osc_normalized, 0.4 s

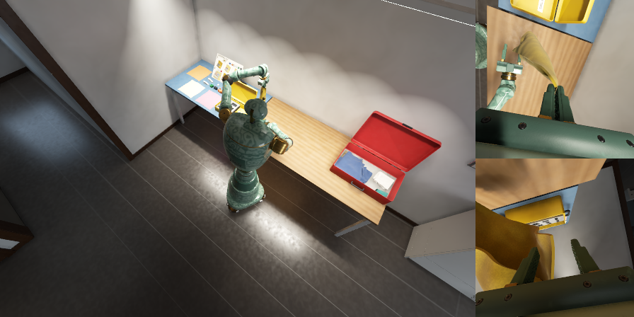R 438 176 164, 8 93 -35, -100 9 1, 55. L 515 185 561, 34 -2 -94, 94 0 34, 3. Base. Camera -803 -467 1720, 42 30 -86, 59 -81 1

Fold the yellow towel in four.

[0.018, 0.060, -0.046, 0.001, -0.001, 0.002, 0.31, 0.000, 0.000, 0.000, 0.000, 0.000, 0.000, 0.98, 0.000, 0.000, 0.000]
